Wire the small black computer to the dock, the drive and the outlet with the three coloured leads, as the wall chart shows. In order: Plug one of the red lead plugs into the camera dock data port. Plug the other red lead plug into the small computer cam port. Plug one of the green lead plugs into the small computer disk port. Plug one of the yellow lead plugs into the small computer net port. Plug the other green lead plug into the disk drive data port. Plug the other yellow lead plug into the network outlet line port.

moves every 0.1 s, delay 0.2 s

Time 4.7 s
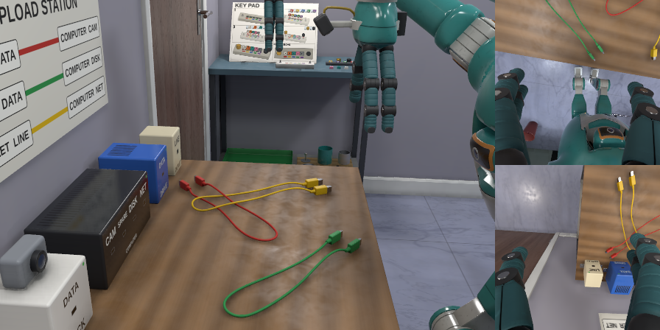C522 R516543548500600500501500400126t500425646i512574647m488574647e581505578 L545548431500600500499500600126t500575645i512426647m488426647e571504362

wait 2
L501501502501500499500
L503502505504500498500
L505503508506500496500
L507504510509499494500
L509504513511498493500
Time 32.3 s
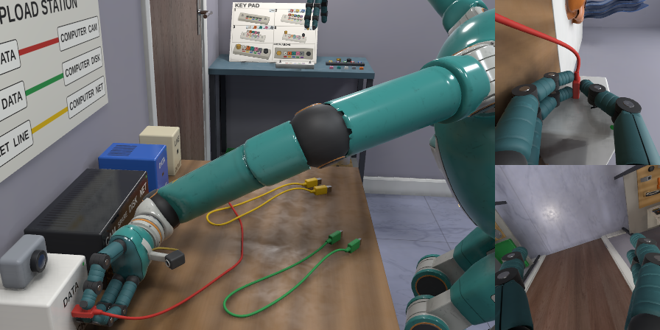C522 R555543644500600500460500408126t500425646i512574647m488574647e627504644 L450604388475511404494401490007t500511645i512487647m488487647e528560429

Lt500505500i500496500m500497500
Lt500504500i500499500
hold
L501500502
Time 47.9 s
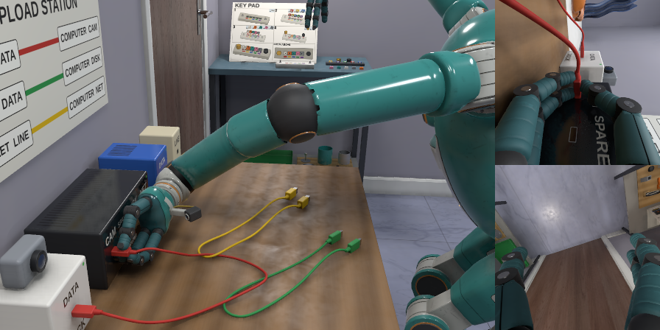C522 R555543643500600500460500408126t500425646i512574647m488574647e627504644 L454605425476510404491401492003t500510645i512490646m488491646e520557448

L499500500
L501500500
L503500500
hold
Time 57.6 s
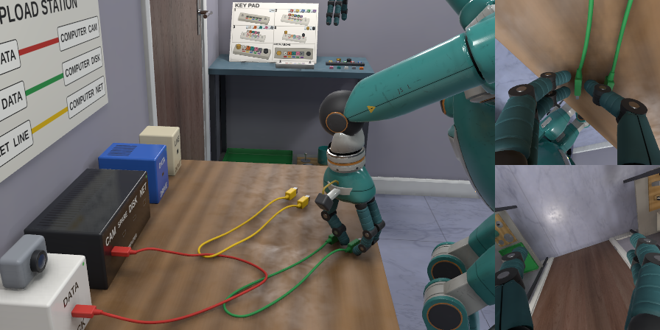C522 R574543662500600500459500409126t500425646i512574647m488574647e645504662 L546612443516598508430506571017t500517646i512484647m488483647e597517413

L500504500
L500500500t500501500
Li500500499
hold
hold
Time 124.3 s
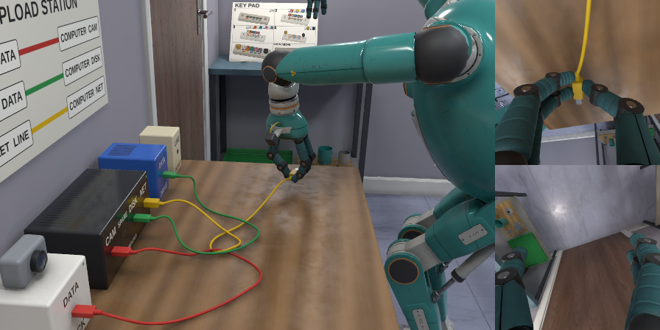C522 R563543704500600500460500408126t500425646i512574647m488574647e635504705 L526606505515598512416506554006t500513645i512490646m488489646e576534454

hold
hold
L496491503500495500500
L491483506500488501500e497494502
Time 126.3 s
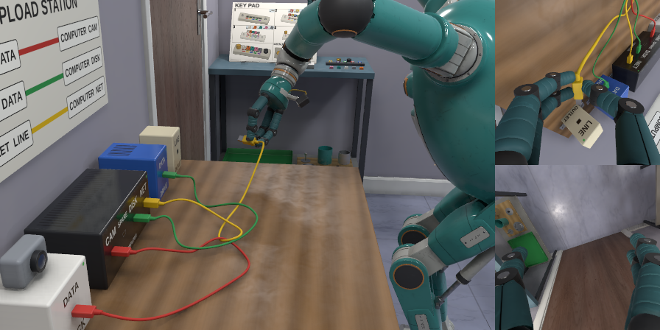C522 R563543704500600500460500408126t500425646i512574647m488574647e635504705 L503592522460568438467426441006t500513645i512490646m488490646e536519497

L480509516472488504500t500483492i500514494m500514494e480520581
L479511514471497503500t500481490i500516492m500516493e489525571
Re500499500 L479513511476501501500t500479489i500518492m500517492e495529556
L481516508484501500500e499528540
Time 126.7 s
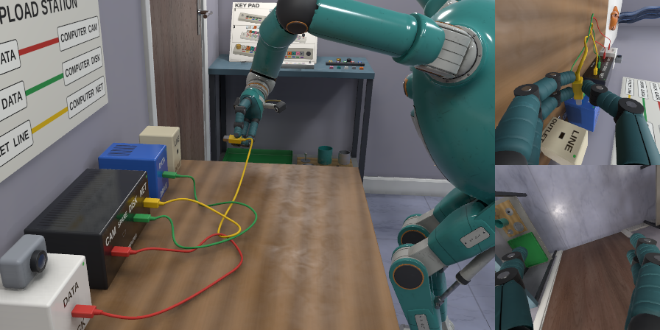C522 R563543705500600500460500408126t500425646i512574647m488574647e635504705 L495594528475531408486405471006t500513645i512490646m488489646e526528532

L484516506492501500500e500523523
L488515504e500517511
L494509501t500481491i500516493m500515494
Lt500485493i500512494m500512495
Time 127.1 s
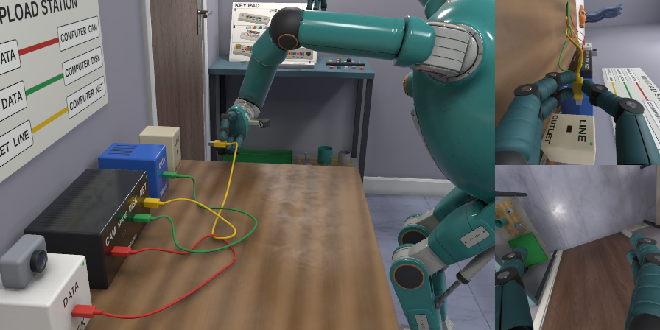C522 R563543705500600500460500408126t500425646i512574647m488574647e635505705 L487600531474512404486401492006t500513645i512490646m488490646e526539544

L500500500500501500500
L500500500
L498501500i500513495
L490502501
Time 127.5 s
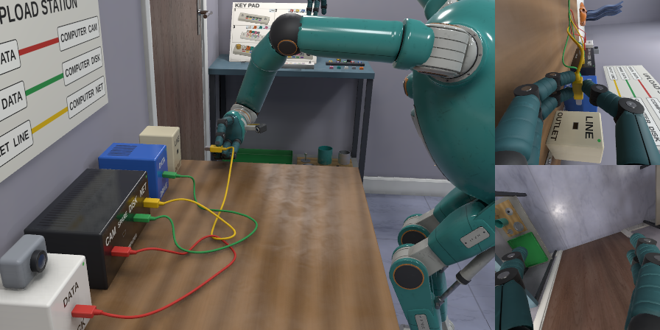C522 R563543704500600500460500408126t500425646i512574647m488574647e635504705 L486601531473511404486401492006t500513645i512489646m488489646e526539544

L481504503
L477505504
L478504503t500484493i500514494m500513495
L486502502t500485493i500513494
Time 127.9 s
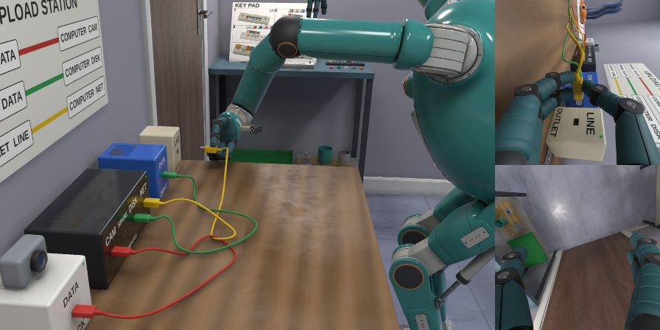C522 R563543704500600500460500408126t500425646i512574647m488574647e635504705 L481603532474512404486401492006t500513645i512489647m488489646e526543546

hold
L500500500
hold
L500500500
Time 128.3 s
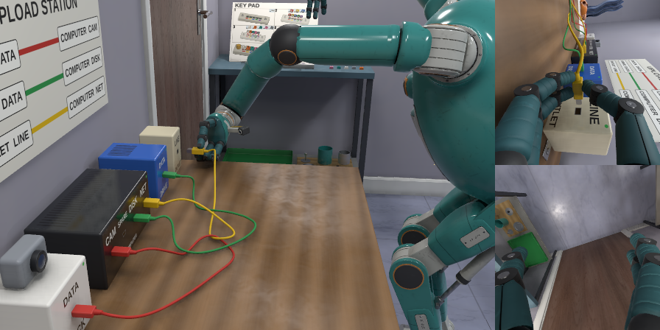C522 R563543704500600500460500408126t500425646i512574647m488574647e635504705 L476604533474512404486401492006t500513645i512490647m488489646e526545548

L498501501
L496501502499500500500
L495501502
L494501501
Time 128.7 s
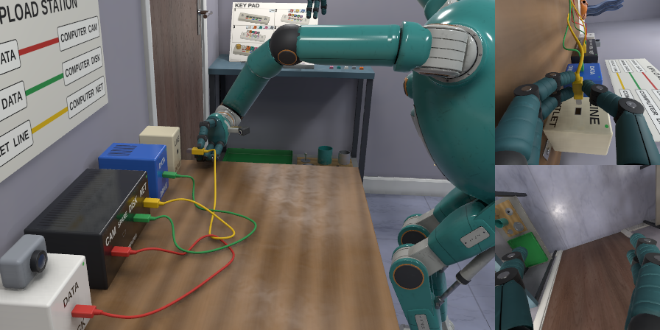C522 R563543704500600500460500408126t500425646i512574647m488574647e635504705 L475604533473511404486401492006t500513645i512490647m488489646e526546548

L495501502
L495501502
L495500502
L495500502
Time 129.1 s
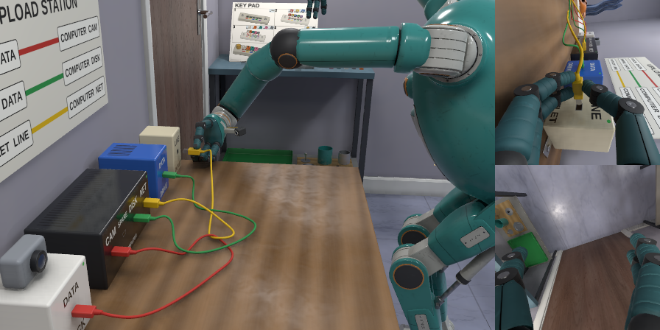C522 R563543704500600500460500408126t500425646i512574647m488574647e635504705 L473604534473511404486401493006t500513645i512490647m488489646e527549550

L496501500
L497501498
L497500498
L497500498
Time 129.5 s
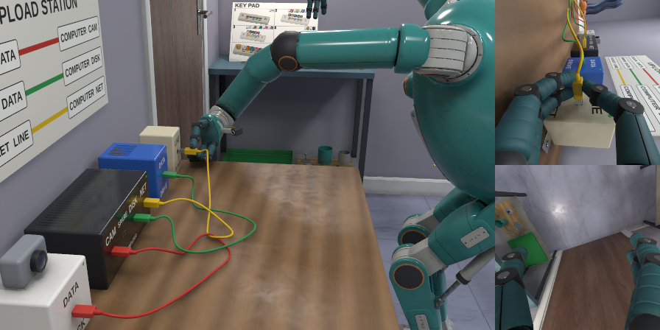C522 R563543704500600500460500408126t500425646i512574647m488574647e635504705 L471605534473511404486401493006t500513645i512490646m488489646e527550550

L497501498
L496501498
L496500498
L500500500t500483492i500514494m500514494
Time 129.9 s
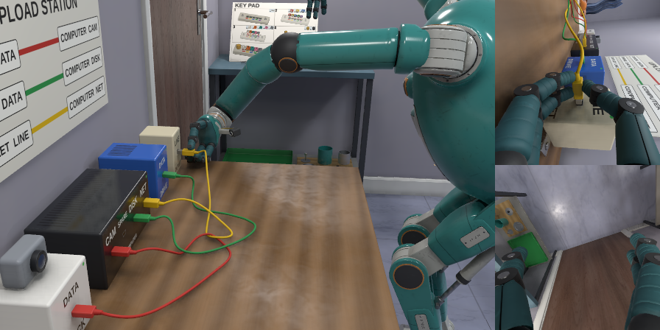C522 R563543704500600500460500408126t500425646i512574647m488574647e635504705 L470605533473511404486401493006t500513645i512490647m488490646e527551550

Lt500482491i500515493m500515493
hold
hold
hold
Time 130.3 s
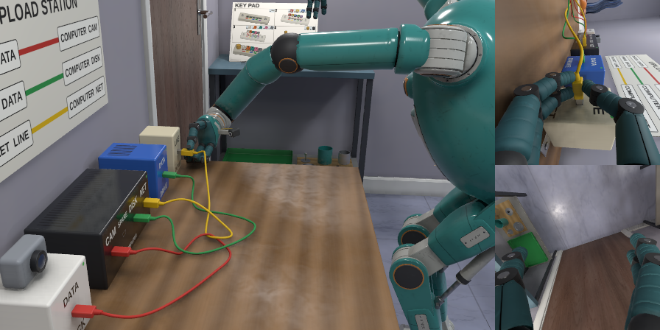C522 R563543704500600500460500408126t500425646i512574647m488574647e635504705 L469605533473511404486401493006t500513645i512490646m488490646e527551550

hold
Lt500483492i500514494m500514494
L499500500t500485493i500513495m500512495
L498500500
L497500500t500484493i500513494m500513495
L496500501t500482491i500515493m500515493
L495500501t500480490i500517492m500516493
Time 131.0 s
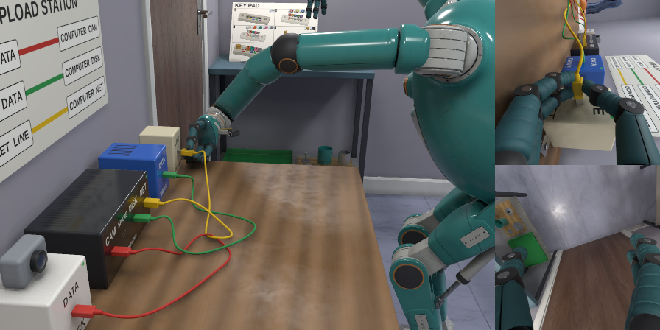C522 R563543704500600500460500408126t500425646i512574647m488574647e635504705 L469605533474511404486401493006t500513645i512489647m488490646e527551550

L494500500t500478489i500518491m500518492
L495500500
L494500500t500479489
L493500500
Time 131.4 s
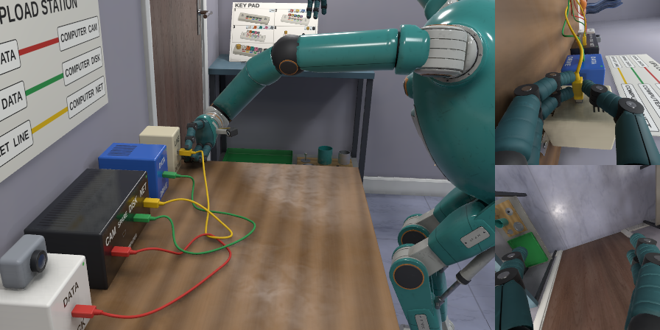C522 R564543704500600500460500408126t500425646i512574647m488574647e635504705 L468605533474511404486401493006t500512645i512490647m488490646e527552551

L492500500
L492500500
L492500500
L493500500
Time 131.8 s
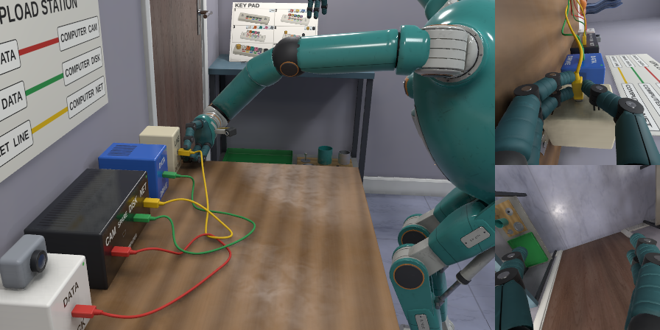C522 R564543704500600500460500408126t500425646i512574647m488574647e635504705 L467605534474511404486401493006t500512645i512489647m488490646e528554552

hold
L495500499
L497500499
L499500499
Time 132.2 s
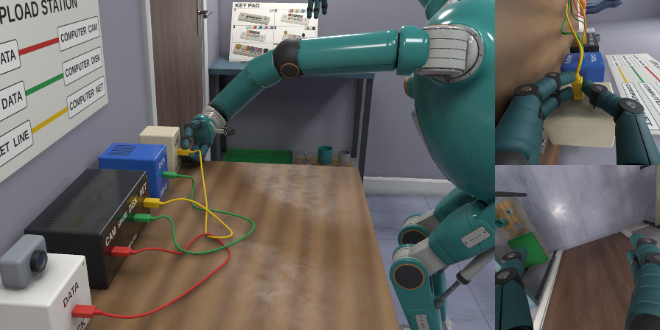C522 R564543704500600500460500408126t500425646i512574647m488574647e635504705 L467605534474511404486401493006t500512645i512490646m488490646e528554552

L501500499
L501500499
Li500517492m500517492
Lt500485493i500512495m500513495
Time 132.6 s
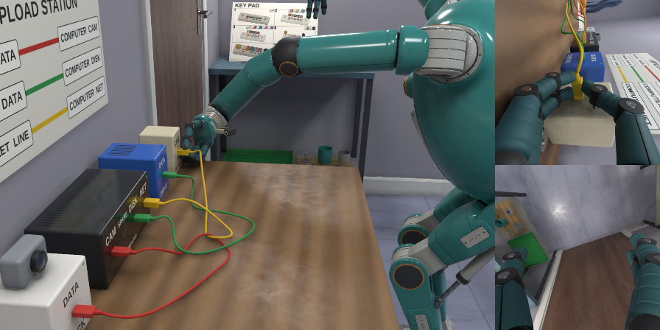C522 R563543705500600500460500408126t500425646i512574647m488574647e635504705 L467605534473511404486401493006t500512645i512490646m488489646e527553551

hold
Lt500484492i500514494m500514494
L501501499t500481491i500516493m500516493
L502501499t500479489i500518492m500518492
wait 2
L501500499
L500500499i500517492m500517492
Lt500485493i500511495m500511495
Lt500498498i500500498m500500498
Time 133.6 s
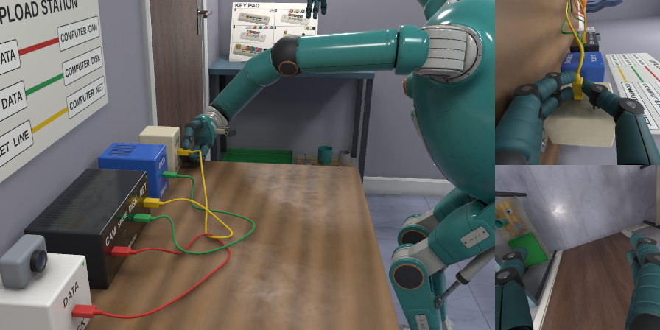C522 R563543705500600500460500408126t500425646i512574647m488574647e635504705 L467605534473511404486401493006t500512645i512490646m488490646e527553551

Lt500507501i500492500m500492500
Lt500508501i500491500m500491500
Lt500508501i500490501m500491501
Lt500504501i500495501
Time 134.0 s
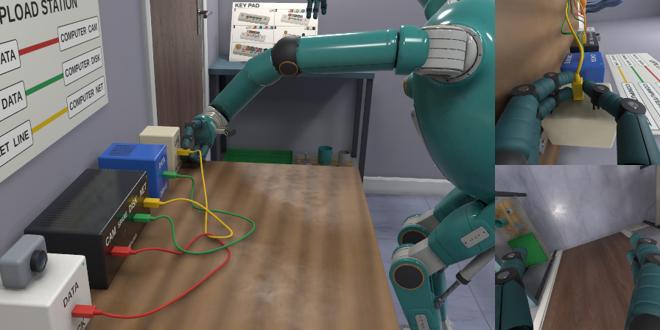C522 R563543704500600500460500408126t500425646i512574647m488574647e635504705 L467604533473511404486401493015t500517645i512485646m488485646e527553551

Lt500501500i500499500
L501501502m500495500
L505499510i500501500
L510494519501500500500
L515483521508499501500
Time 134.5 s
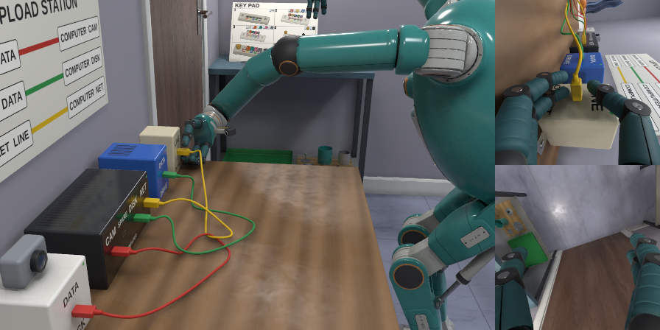C522 R563543704500600500460500408126t500425646i512574647m488574647e635504705 L467604534474511404486401492023t500521646i512480646m488481646e527552551

L519472515517497501500m500501500
L520467507526496501500m500502500e497439464
L519467500533496502500t500505500i500495500m500498500e501438449
L519468496536496502500e507445437
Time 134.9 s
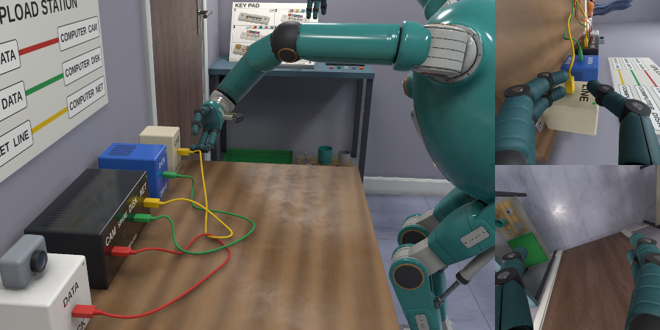C522 R563543705500600500460500408126t500425646i512574647m488574647e635504705 L474596541475528407487404475024t500521645i512481647m488478646e526534544

L521469494537496501500
L525471493535497500500t500510500i500490500m500490500
L528471493531498500500t500504500i500496500m500496500
L531474492521499500500t500511500i500489500m500489500
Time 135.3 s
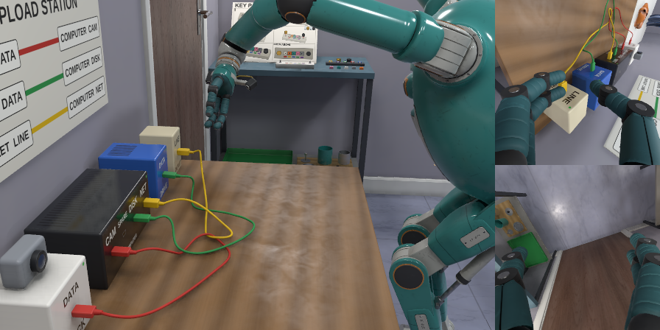C522 R563543705500600500460500408126t500425646i512574647m488574647e635504705 L484583540478571433491430429032t500525646i512476647m488476646e532514514

L531479493512501500500t500515500i500484500m500484500
L526491495t500518500i500481500m500481500
L519501496501501499500i500486500m500486500e507497489
L510504498
